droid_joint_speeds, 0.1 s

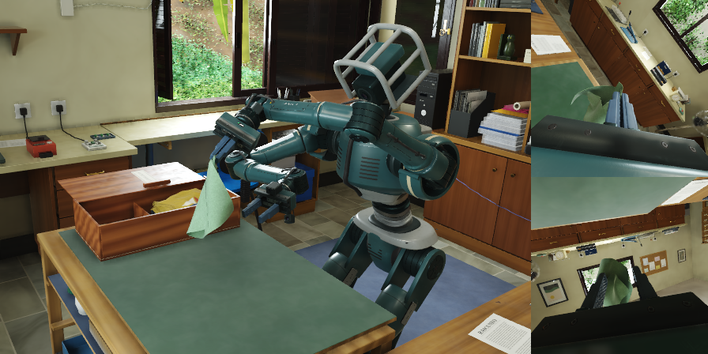R joints 67 26 -85 124 -6 -78 79, 499 16 215, 93 32 -20, -32 95 -1, 45. L joints 121 -1 -104 74 59 -92 -57, 610 7 392, 82 37 -43, 55 -72 44, 2. Torso joints 349. Base. Camera 1230 1089 764, -55 -77 -32, -82 57 3

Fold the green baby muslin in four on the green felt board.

[0.14, 0.01, 0.08, 0.02, 0.20, 0.03, -0.06, 0.59, 0.00, 0.00, 0.00, 0.00, 0.00, 0.00, 0.00, 0.98, -0.001, 0.000, 0.000, 0.00]
